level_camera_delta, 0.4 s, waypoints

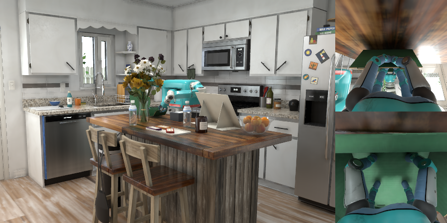R -242 394 3085, 0 100 0, 100 0 -9, 80, tips 0 -47 123, 47 0 123, 0 47 123, -47 0 123. L -63 347 2862, -43 75 50, -20 46 -86, 1, tips 0 6 122, 7 0 122, 0 -8 122, -8 0 123. Base. Camera 1340, 0 12 99, 100 0 0

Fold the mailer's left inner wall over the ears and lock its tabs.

R500505501500500501506t500500500i502500500m500506500r501500501 L487472515480500483499t500469472i462500456m500538458r540500455 B500500500
